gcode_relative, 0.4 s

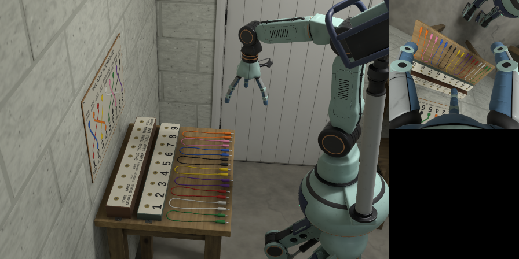R 304 -166 316, 0 0 -100, 0 100 0, 142, tips 0 -82 147, 71 41 147, -71 41 147. Base. Camera 389 1393 1239, 6 -82 -57, -100 -8 2

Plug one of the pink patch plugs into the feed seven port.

M100 (base) 66.7 -48.4 -0.6
